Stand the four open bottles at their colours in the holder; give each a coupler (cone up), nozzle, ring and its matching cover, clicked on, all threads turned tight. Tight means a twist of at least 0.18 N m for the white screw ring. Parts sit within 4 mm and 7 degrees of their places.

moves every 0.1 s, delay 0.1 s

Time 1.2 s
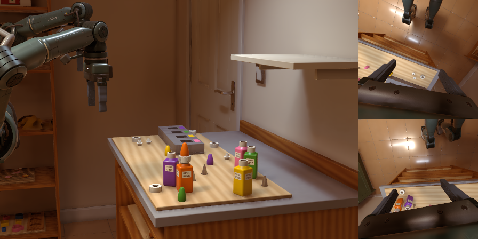C510 R443553597500600499459501591110e398520542 L417537693500600500458500591110e348504710

hold
B504499505
B514497516
B528495532
B541494547
B551493559
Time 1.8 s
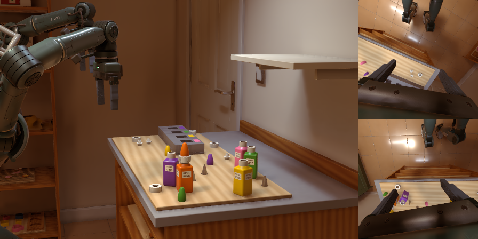C510 R453553606500600500453501588110e408520546 L421537700500600500452500588110e350504712

B559492567
B562491571
B562492572
B558492567
B549493557
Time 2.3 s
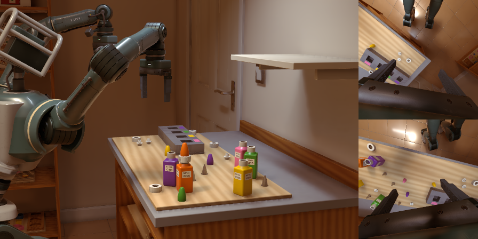C510 R486554650500600499433500574110e456520579 L432537732500600500432500573110e359504726

B539494546
B527496532
B514498516
hold
hold
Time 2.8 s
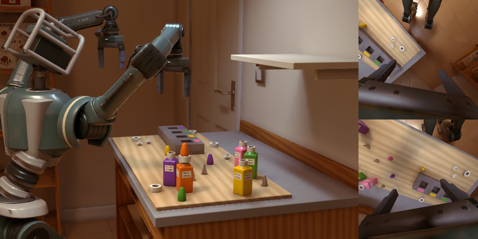C510 R498554674500600499424501565110e481520604 L434537749500600499423500564110e364504735

hold
hold
hold
hold
hold
R500498500 L500498500
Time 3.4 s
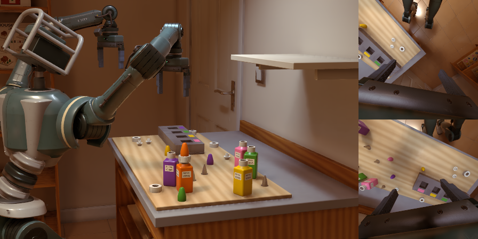C510 R498553673500600499424501565110e480520604 L434537748500600500423500564110e364504735

R500493500e500493500 L500493500e500493500
R500487500e500487500 L500487500e500486500
R500482500e500481500 L500482500e500481500
R500478500e500479501 L500478500e501480500
R500474500e499477501 L500474500e502479500
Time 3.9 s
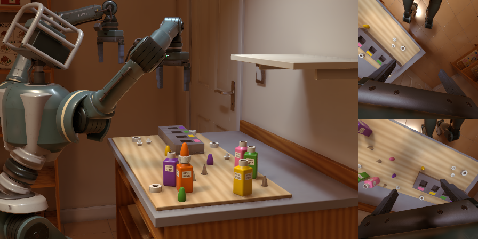C510 R498547673500600499424501565110e480515604 L434530748500600500423500564110e364499735

R500475500e499477501 L500475500e501479500
R500477500e500478500 L500478500e500478500
R500480500e500479500 L500480500e499478500
R500480500e500479500 L500479500e500478500
R500479500e500478500 L500478500e500479500
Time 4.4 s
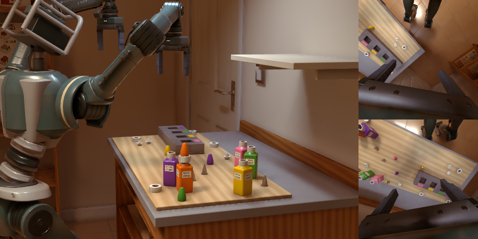C510 R498535673500600499424500565110e480503604 L434518748500600500423500564110e364487734

R500478500e500479500 L500478500e500479500
R500478500e500479500 L500479500e500479500
R500479500e500479500 L500479500e500479500
R500480500e500479500 L500480500e500479500
R500481500e500480500 L500481500e500479500
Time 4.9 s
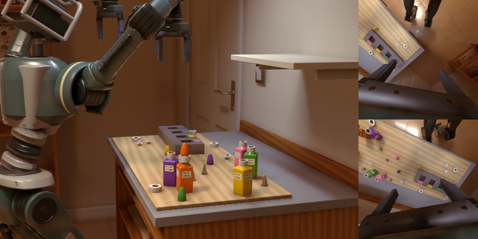C510 R498524673500600499424501565110e480492604 L434507748500600500423500564110e364476734

R500480500e500480500 L500481500e500480500
R500479500e500480500 L500479500e500480500
R500479500e500479500 L500479500e500480500
R500482500e500480499 L500481500e500480501
R500486500e501482498 L500486500e498479501
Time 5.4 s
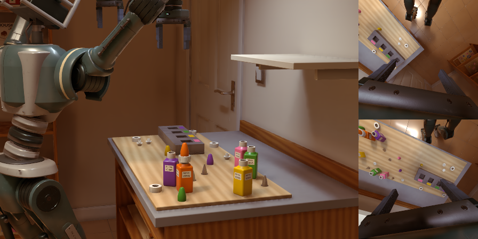C510 R498512673500600499424501565110e480481604 L434496748500600500423500564110e364465734

R500491500e502487498 L500491500e498484501
hold
hold
hold
hold
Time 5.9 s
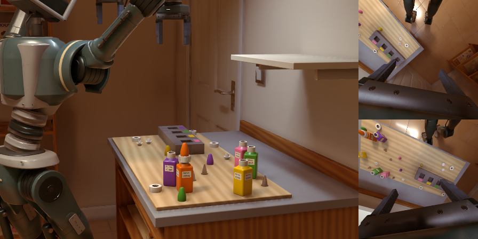C510 R498509673500600499424501565110e481476604 L434493748500600500423500564110e363459735

hold
R500499499
R502499498500502500500
R504500495501505500500
R505500492502508500500
R507500488502511500500
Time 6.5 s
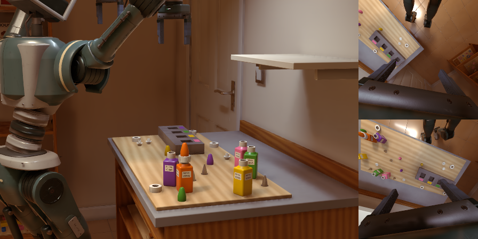C510 R499509672500600500427500569110e481476603 L434492748500600500423500564110e364459735

R508501485502514500500e496504486
R510502483502517501500e495506484
R511503480503520502500e496509482
R512504478504522502500e497512480
R511506477504524503500e497515478
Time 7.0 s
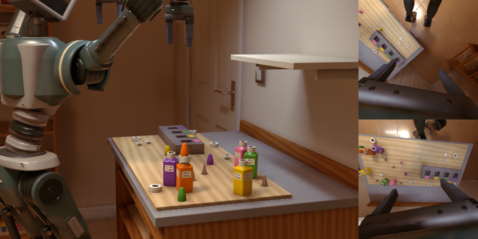C510 R503510664499600505448496585110e479480595 L434492748500600500423500564110e363459735

R511509477504525504500e497518478
R511512477504527505500e498520478
R510515478504528506500e499522479
R509517480504528508500
R508520483504528509500
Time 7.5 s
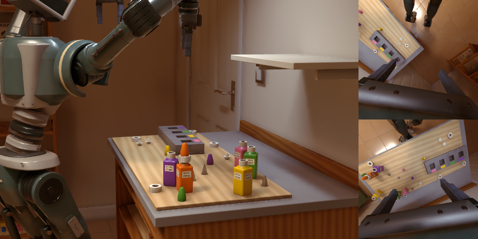C510 R509516651495599515499485599110e478490583 L434492748500600500423500564110e363459735

R506522487504528510500e503530485
R504524492503527511500e505532488
R502525497502526512500e507532492
R501526502501525513500e509531496
R499526508500524513500e511531500
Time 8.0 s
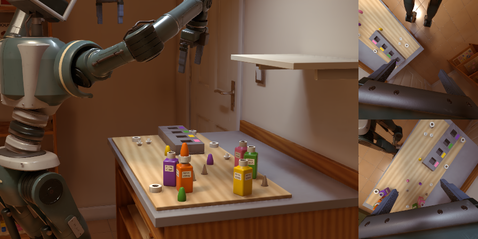C510 R512529646486595526550484585110e480506576 L434492748500600500423500564110e364459735

R497525513499523513500e514531505
R495522517497521512500e515526509
R493520522496520512500e518525513
R492518525494518511500e517521516
R491515526493517509500e517515519
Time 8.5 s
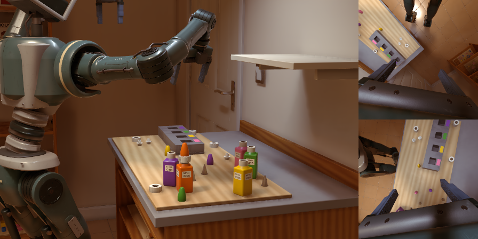C510 R509541655476592530581502559110e487522579 L434492748500600500423500564110e364459735

R489514526492516508500e516513520
R488510528492515506500e517508522 Le500500500
R488507527491515504500e516503524
R487505528489516502500e516497526 Le501500500
R488504525489514500500e513493526 L500500501
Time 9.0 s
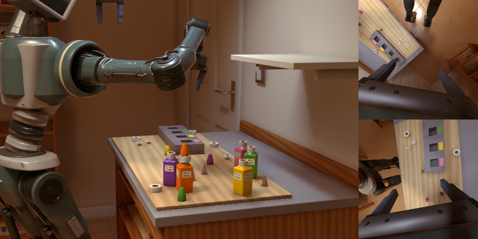C510 R505547667472593525592518535110e496527590 L434492748500600500423500564110e363459735

R490502521490514498500e510491521
R491501518491514497500e509489521
R492499516491513496500e508488520
R493499513492512495500e506486519
R495498511493512494500e504485515
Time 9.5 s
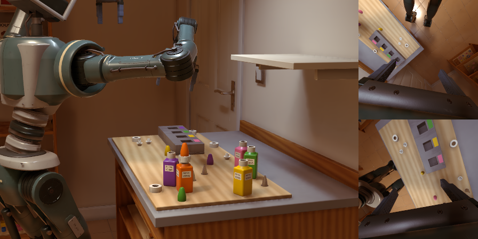C510 R499548679482598511598518504110e502522602 L434492748500600500423500564110e364459735

R496497508494512494500e503486514
R497497507494511494500e502485512
R498498505495509494500e501487510
R499498504496508494500e500488508
R499498503497507495500e499488505
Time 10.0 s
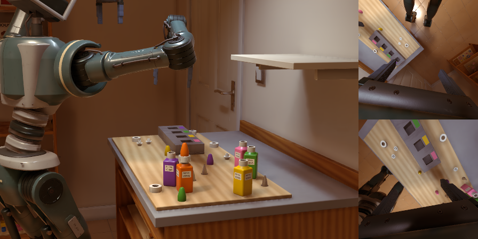C510 R498547683494600503598506483110e504515610 L434492749500600500423500564110e363459735

R500498502498506496500
R500498501499504498500
R500499501499503499500
hold
hold
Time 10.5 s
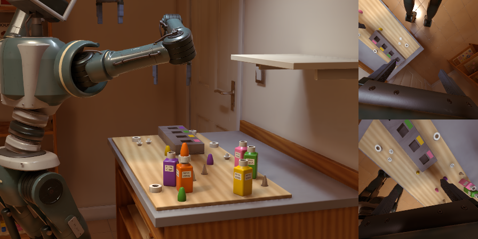C510 R497546684500600500597500475110e504511612 L434492748500600500423500564110e364459735

R501501498500500500460
R507508492501500499460
R514517484503500499460
R521526476504500499465
R526531470505500499500
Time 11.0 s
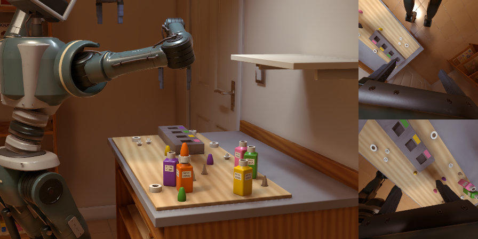C510 R501551679501600503597500474083e503514607 L434492749500600500423500564110e364459735

R528532467505500498500
R529529465505500498500
R531525463505500498500
R532521463504500499500
R534518461504500498500
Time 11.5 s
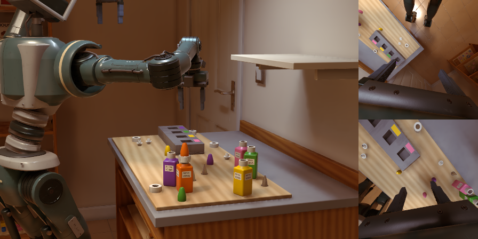C510 R517566661503599512597500474062e494527587 L434492748500600500423500564110e364459735

R534515461505500498500e477515476
R534513459505500498500e480514480
R534512460505500498500e483513485
R534512460504500498500
R535512460504500499500
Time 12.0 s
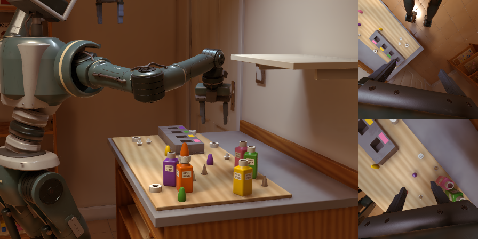C510 R534574640506598521597500474062e483534574 L434492748500600500423500564110e364459735

R534512460504500499500
R534512460505500498500
R533513460505500498500e498504499
R532512462504500498500e503503503
R526509470503500499500
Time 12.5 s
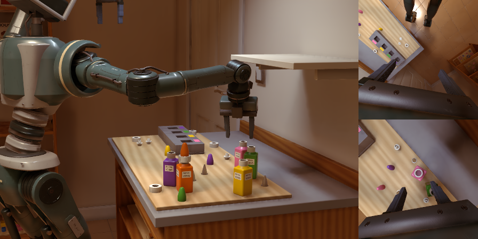C510 R552581618508595530597500475062e479536572 L434492748500600500423500564110e363459735

R519506479502500499500
R510503489501500499500
hold
hold
hold
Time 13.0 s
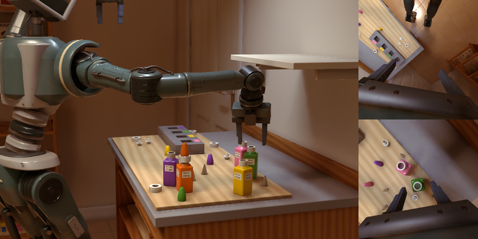C510 R559583610509594533597500475062e482535574 L434492748500600500423500564110e363459735

R500500500
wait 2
R499509501500502500500
R498520502500504500500
R499527501
R500529500
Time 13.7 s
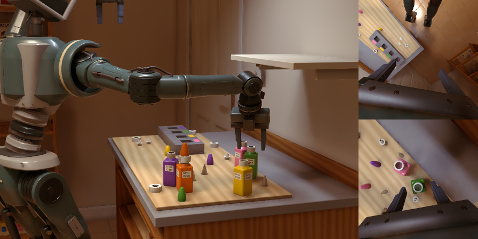C510 R558589611510594533596500471062e481536573 L434492748500600500423500564110e363459735

R500525500
R500517500500500500474e500505501
R500509500e501504501
hold
hold
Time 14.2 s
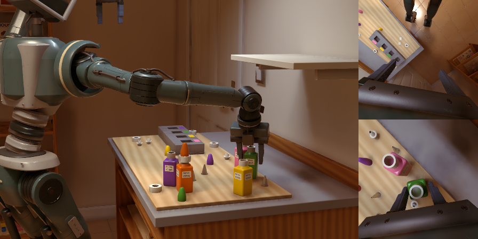C510 R558598611510594533596500471046e481536573 L434492748500600500423500564110e364459735

hold
R500500500
hold
R500500500500500500496
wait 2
R500487501
R499472501
R497458503
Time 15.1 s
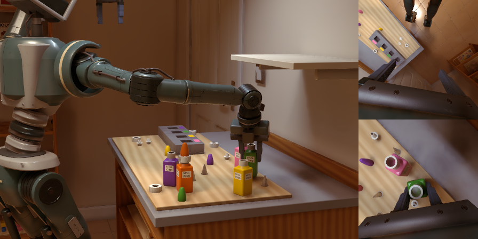C510 R558595611510594533596500471039e481536573 L434492748500600500423500564110e364459735

R495451507
R489453514500498500500
R483460522500497500500
R475475532500496500500e497503498
R469491540501495500500e497505498
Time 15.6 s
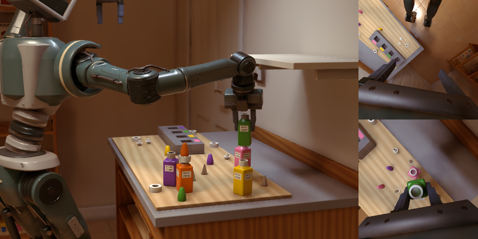C510 R553572618509594533596500474039e480535572 L434492748500600500423500564110e364459735

R468501543501494500500e497504498
R468504544501494501500e501501501
R469505545501494501500
R470505546501494500500
R471506546500494500500
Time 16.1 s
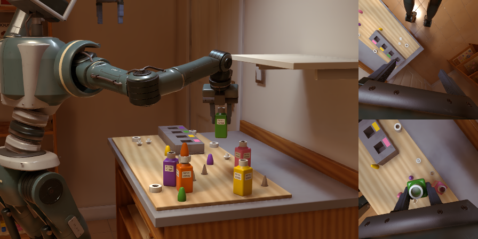C510 R536573641506594534599500484039e480536572 L434492748500600500423500564110e364459735

R472505547500494500500
R473505547501494501500
R474506547501494501500
R476506547501494500500
R477505549500494500500
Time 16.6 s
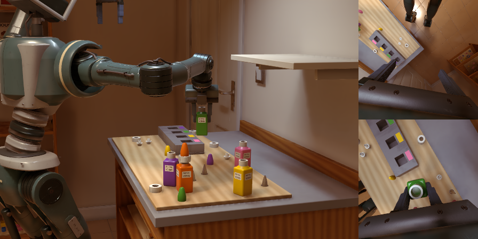C510 R522576666502594534600500495039e488531579 L434492748500600500423500564110e364459735

R478505550500494500500
R479505550501494500500e522484538
R480505550501494500500
R482504551501494500500
R483506550500494501500
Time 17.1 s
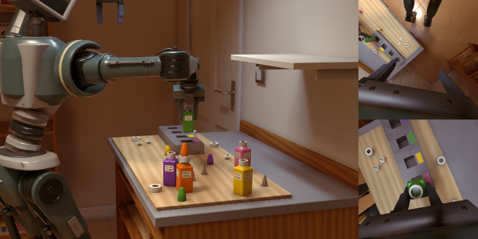C510 R511579693499594534600500506039e500523598 L434492748500600500423500564110e364459735

R484505551501494501500
R486505552501494500500e510491552
R487505552501494500500e506491554
R489504551500495500500e503496553
R491506548500495500500e500501549
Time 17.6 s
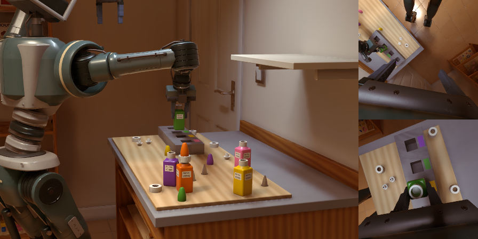C510 R504582721494594534599500517039e507518626 L434492748500600500423500564110e364459735

R493510536501496500500e498503538
R497513521501498499500e498504521
R500508508e499503509
Re500502502
hold
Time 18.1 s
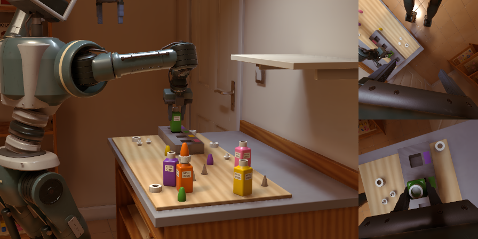C510 R502587734493594534598500521039e507519643 L434492748500600500423500564110e364459735

hold
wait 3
R502499499
R504499499
R504501499
R502503500
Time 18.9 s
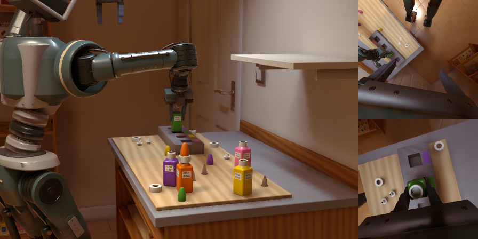C510 R503586734493594534598500521039e507519642 L434492748500600500423500564110e364459735

R500505500
R499505500
R499505500
R500505500
R500506500
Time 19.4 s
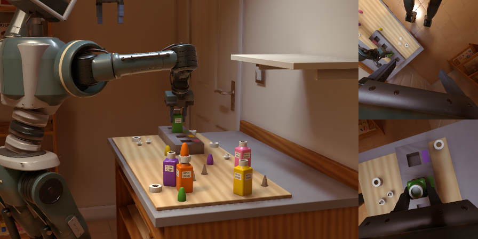C510 R503589734493594534598499521039e507521643 L434492748500600500423500564110e364459735

R500506500
R500505500
R500505500
R500505500
R500505500
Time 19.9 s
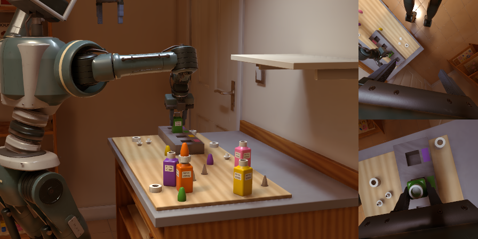C510 R503592734493594534598500521039e507522643 L434492748500600500423500564110e364459735

R500505499
R500505499
R500505500
R500505500
hold
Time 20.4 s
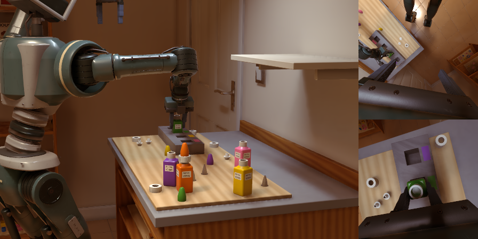C510 R503595734493594534598500521039e507523643 L434492748500600500423500564110e364459735

hold
R500502500500500500513
hold
hold
hold
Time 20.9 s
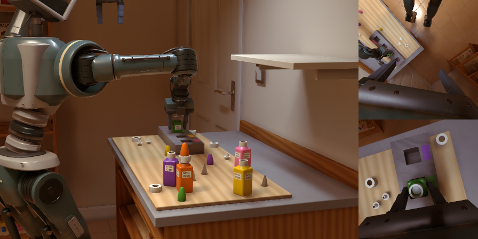C510 R503596734493594534598499521052e507524644 L434492748500600500423500564110e364459735

hold
hold
R500486498500501500500
R501472494500502500510
R503464483500506500500
R505466469500510500500
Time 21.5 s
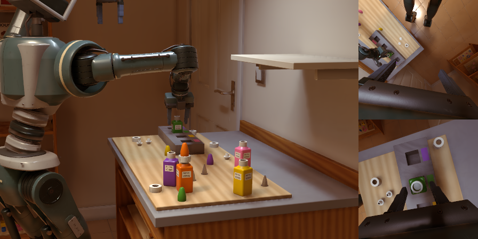C510 R503588732494594534598499519062e507521642 L434492749500600500423500564110e364459735

R509477457500513500500
R512489450499515501500e497496450
R514497447499517501500e494501447
R515499447500517500500e490505447
R518500446500517500500
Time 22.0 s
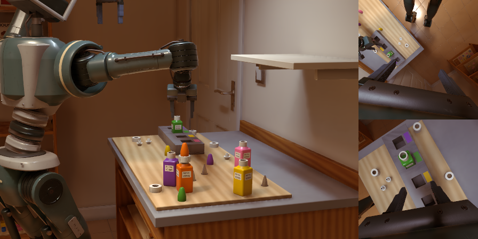C510 R508580708503594535600500492062e506518618 L434492748500600500423500564110e364459735

R520500447499517500500
R522500448499517500500
R523500450499517500500
R525500450500517500500
R527500450500517500500
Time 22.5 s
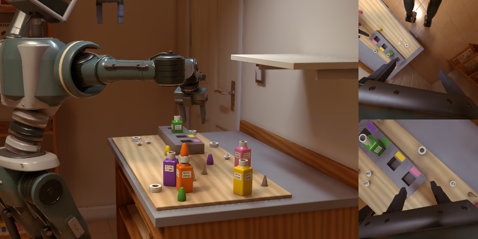C510 R519580680513594532592500461062e497526591 L434492748500600500423500564110e364460735

R529500451499517499500
R530500451499517500500
R531499453499517500500
R532500454499518500500
R534500455500518499500
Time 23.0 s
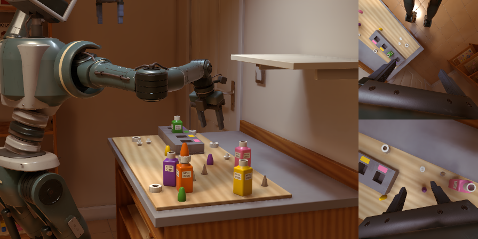C510 R534580654522594526576500434062e485534576 L434492748500600500423500564110e364460735

R534500456500517499500e489508492
R535500456499517500500e493507495
R534500460500516500500
R527506470500512500500
R517510483500507499500
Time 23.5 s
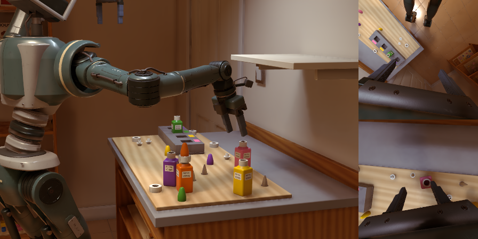C510 R552581631529594518552501415062e480537572 L434492748500600500423500564110e363459735

R507508493499503499500
hold
R500500500
hold
hold
R500508501500497500500
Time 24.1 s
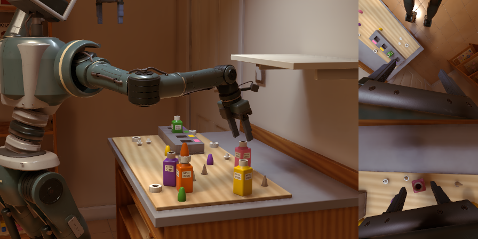C510 R555583628530594516549500413062e480536572 L434492748500600500423500564110e364459735

R500517501500495500500
R500526501500496500500
R500530500
R500526500e501502501
R500518500500500500474
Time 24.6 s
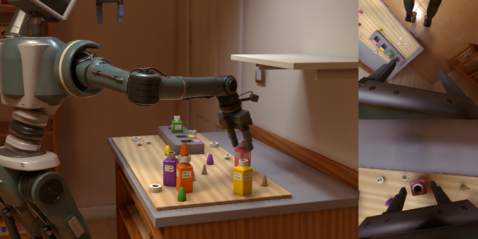C510 R555593628530594518553500415062e480536572 L434492748500600500423500564110e364459735

R500509501
R500503500
R499501500
hold
hold
